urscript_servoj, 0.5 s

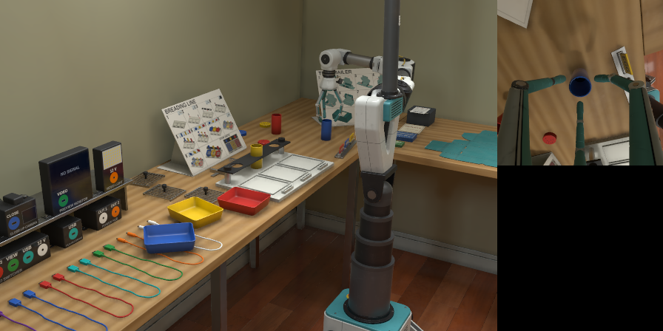R joints 110 80 -106 71 -88 92 39, 491 -608 955, -1 0 -100, -66 75 0, 67, tips 0 -40 200, 35 20 199, -35 20 199. Torso joints 326. Base. Camera -685 2014 1794, 49 -80 -35, -85 -53 0
servoj([1.9268, 1.3923, -1.8416, 1.2320, -1.5367, 1.6140, 0.6854])
rq_move(157)
set_thumb([0.000, -0.040, 0.200])
set_index([0.035, 0.020, 0.199])
set_middle([-0.035, 0.020, 0.199])
set_torso([0.326])
set_base([0.000, 0.000, 0.0000])

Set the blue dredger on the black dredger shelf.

servoj([1.8853, 1.3983, -1.8498, 1.2403, -1.5276, 1.5618, 0.6881])
set_middle([-0.034, 0.020, 0.199])
